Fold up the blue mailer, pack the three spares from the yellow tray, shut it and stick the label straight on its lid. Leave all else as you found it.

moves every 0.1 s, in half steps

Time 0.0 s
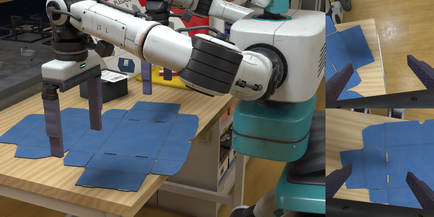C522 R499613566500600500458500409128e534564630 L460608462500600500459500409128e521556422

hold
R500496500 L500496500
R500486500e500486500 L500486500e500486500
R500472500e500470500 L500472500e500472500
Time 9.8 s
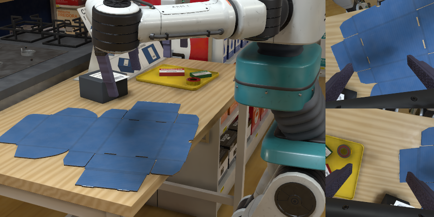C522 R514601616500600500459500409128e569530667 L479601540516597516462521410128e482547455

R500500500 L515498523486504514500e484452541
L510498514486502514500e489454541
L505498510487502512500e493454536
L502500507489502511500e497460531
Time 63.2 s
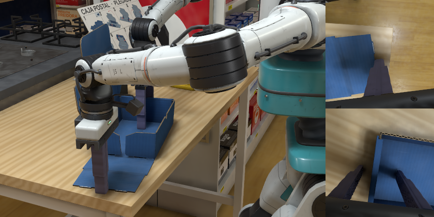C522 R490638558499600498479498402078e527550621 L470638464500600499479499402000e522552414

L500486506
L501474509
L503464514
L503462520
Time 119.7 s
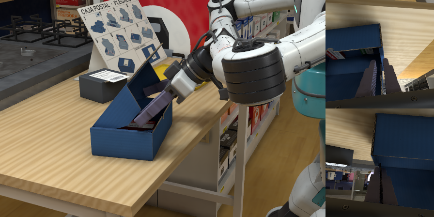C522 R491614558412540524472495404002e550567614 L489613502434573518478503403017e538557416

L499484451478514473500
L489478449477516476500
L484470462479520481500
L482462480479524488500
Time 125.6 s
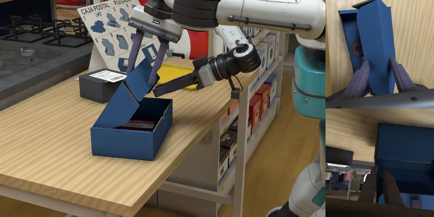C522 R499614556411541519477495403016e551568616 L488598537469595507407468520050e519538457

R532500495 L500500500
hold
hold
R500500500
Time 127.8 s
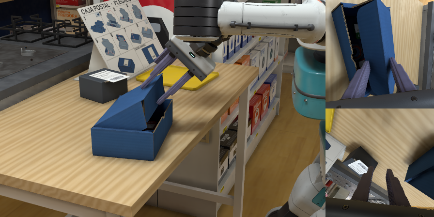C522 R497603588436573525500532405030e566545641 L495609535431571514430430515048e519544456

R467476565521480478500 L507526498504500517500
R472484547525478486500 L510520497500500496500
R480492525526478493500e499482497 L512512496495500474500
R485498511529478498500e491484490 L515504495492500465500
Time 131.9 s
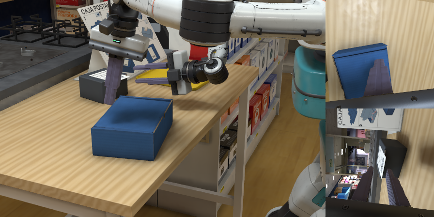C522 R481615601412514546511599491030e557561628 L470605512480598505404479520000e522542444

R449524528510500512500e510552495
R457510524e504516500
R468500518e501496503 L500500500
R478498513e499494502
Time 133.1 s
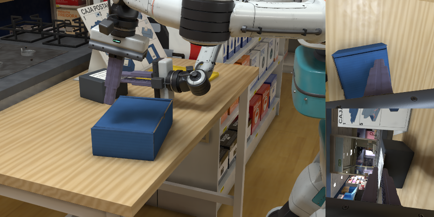C522 R470618607412507546505600495001e558567628 L470605512480598505404479520000e521542444

hold
R500498500
R501494498503500503500
R503488497504500506500
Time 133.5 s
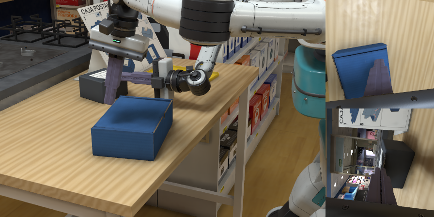C522 R470618608412505546504600496000e558567628 L470605512480598505404479520000e521542444

R507484494504500506500
R512474492
R513460488
R516450487499500497500
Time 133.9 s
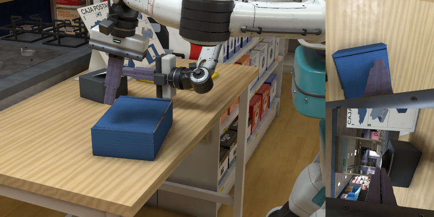C522 R472612606411502546502600498000e558565629 L470605512480598505404479520000e521542444

R516446487496500494500e503462516
R517450489496500494500e503464514
R509470493e502480507
R503492497e498494499
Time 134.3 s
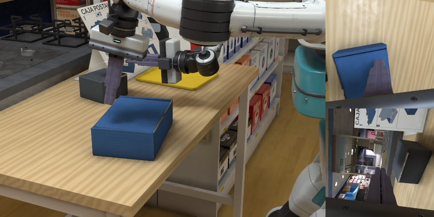C522 R475602603411507546506600496000e559558632 L470605512480598505404479520000e521542444

hold
hold
R506500472498494499500
R512500440499488497500
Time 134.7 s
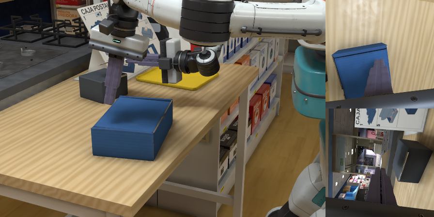C522 R476602601411507544506600495000e558558631 L470605512480598505404479520000e521542444

R517498416499486497500
R520498401499482497500e475502463
R524498398499480497500e475502459
R524498398498480495500e477502459
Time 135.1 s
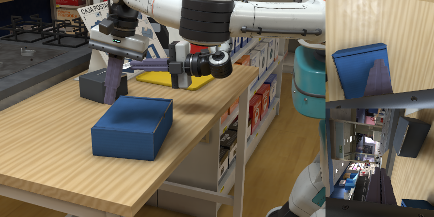C522 R480601580406510532509600496000e553559624 L470605512480598505404479520000e521542444

R522502395498480495500e478506457
R522502395497480497500e478510451
R524506396497480497500e480514450
R524506398500480496500e482512446
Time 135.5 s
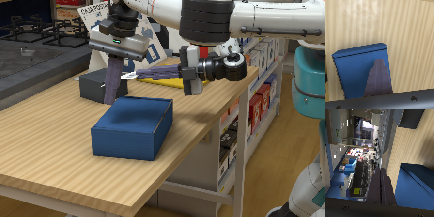C522 R486602557402513518513599495000e549562613 L470605512480598505404479520000e521542444

R524506398500480496500e484514445
R523508400497482497500e486514446
R518506417497484497500e490508453
R514504439499488497500
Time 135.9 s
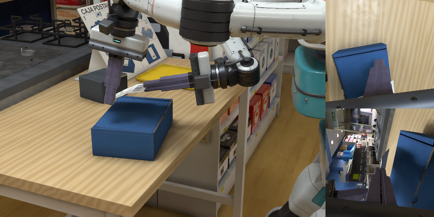C522 R491604536401516504516599496000e546564601 L470605512480598505404479520000e521542444

R508502467
R502502490500496500500
hold
hold
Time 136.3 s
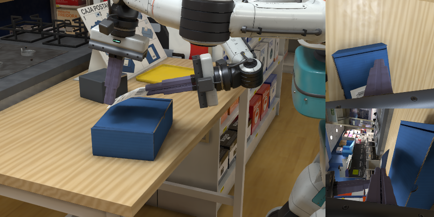C522 R492604532401517501517599496000e545565599 L470605512480598505404479520000e521542444

R502504501
R503510499 L500500504
R503524499 L498502523
R503536499 L495504547e491492541
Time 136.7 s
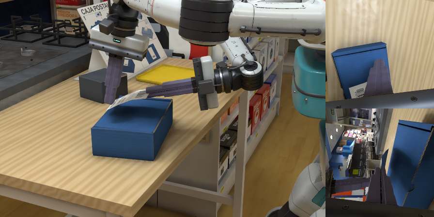C522 R492607531401517501517599496000e546566599 L470605514480598505404479520000e521542446

R504540500 L494506568
R506538500 L494506577500502500500
R509532499e503512493 L496524573
R507524498 L498540561
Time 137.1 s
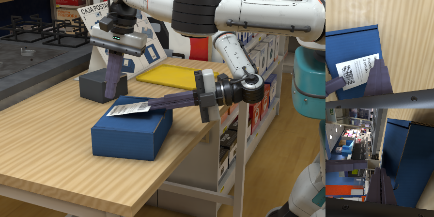C522 R494615531401516501516599496000e547571597 L469608530480598505404480521000e518542461

R503514499 L500548539
L502544518
L500532506
L499520502
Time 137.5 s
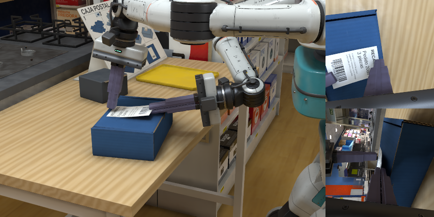C522 R494617531401517501516599496000e547572596 L469618535480598505404480521000e518547466

L500514500
L500512500
hold
R502500501500500500510 L500510500
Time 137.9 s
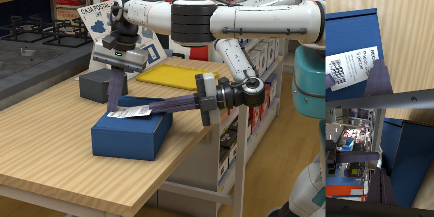C522 R494616531401517501516599496000e547572596 L469619536480598505405479521000e518548466

R502502501500500500507
hold
hold
hold
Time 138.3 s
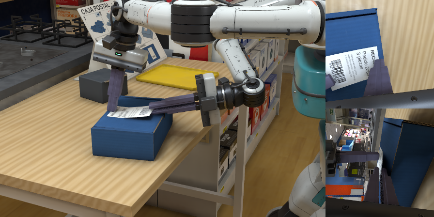C522 R494617531401516501516599496004e547572597 L469619536480598505404479521000e518548466

hold
R503500499
R512498496
R522494498
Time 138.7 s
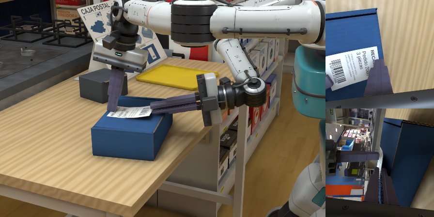C522 R496616531401516501516599496004e547572596 L469619536480598505405479521000e518548466

R532494512
R534500528
R518514530e511516528
R502526524e517528530 L498508499
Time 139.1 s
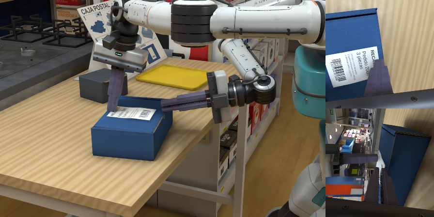C522 R502617535401517501517599496004e548574600 L469619536480598505405479521000e518548466

R497520514 L489510502
L484510503
R499516508 L501510498
L522512491
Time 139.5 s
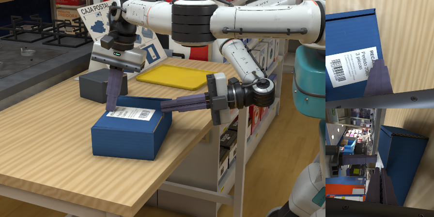C522 R501617536401515500515599496002e550576602 L468619536480598505405479521000e518548467

L541512488
L552514486
Re501502503 L554514488e501496475
L554514488
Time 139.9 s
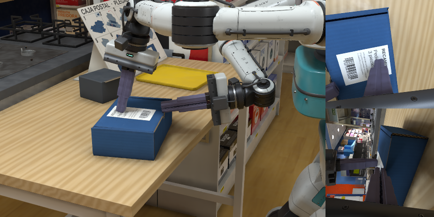C522 R502618536401515500515599496002e550577602 L475619534478597506405477521000e518547460

L554514486498500495500
L554514486
L554514486
L554514486
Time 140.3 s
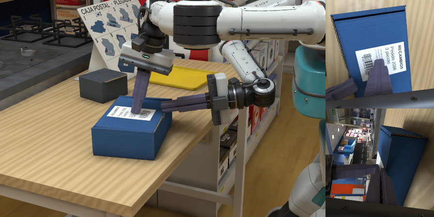C522 R502618536401514500514599496002e550577602 L486619532478597505405477521000e518547456

L554514486
L552512487
L536512490
hold
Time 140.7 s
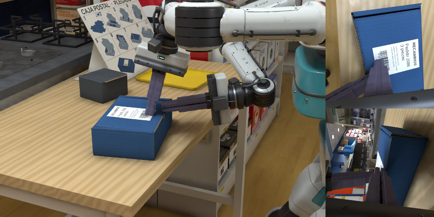C522 R502617536401514500514599496002e550577602 L494620530478597505405477521000e519547452

hold
hold
R496490511500502494500 L506484496
R492468516499504491500 L504460491e503472493
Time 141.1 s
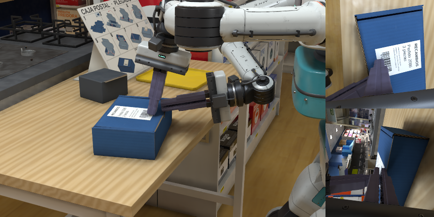C522 R501616538401517501517598496004e549576603 L495617529479598505405479521000e519546452

R487456523496506483500 L493442472501492498500
R485462529493510474500 L490440447501484496500
R481466533492512471500 L484446434503482497500
R482466536492510471500 L483452427503482497540
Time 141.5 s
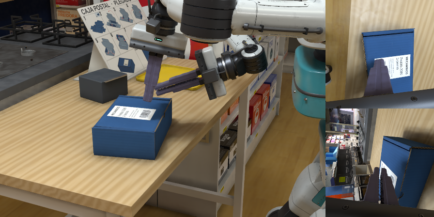C522 R498607544407536506535593489004e549568611 L493605517481598505403480510000e522540443

R483466539492510469500 L483454425503480497540
R481466538492512469540 L485456426503480497540
R482466536492512471540e507462533 L483456425501480496540
R484466537492510471540e507460528 L484458428501480496540e528480453
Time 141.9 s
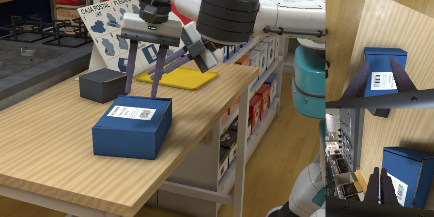C522 R494599553418557511554582480005e551560619 L489595501482598504402482495058e528538430

R484466537492510469540 L486464441501484496540e524484464
R483466539492512469540 L489474455501488498531
R484466537492512471540 L494488476
R487466536492510471540 L498496493500498500500
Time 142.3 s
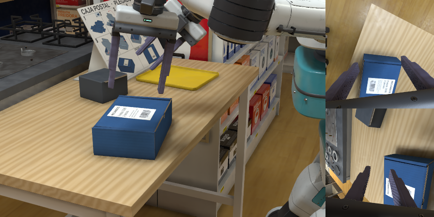C522 R490592560432573513568568472044e553552624 L488590493483598504402484487100e532536424

R489472530492508476540
R492478521494506483540
R496490511497504490537
R499498504
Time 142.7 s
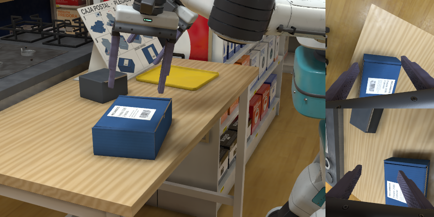C522 R489588565444582512575556465095e553549625 L488590493483598504402484487100e533536424

hold
hold
hold
hold
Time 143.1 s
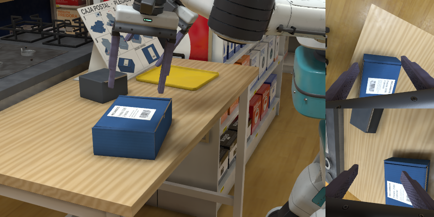C522 R489588564444582512575556465100e553549624 L488590493483598504402484487100e532536424

hold
hold
hold
hold
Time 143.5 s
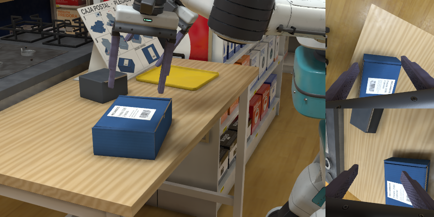C522 R489588564444582512575556465100e553549624 L488590493483598504402484487100e532536424

done
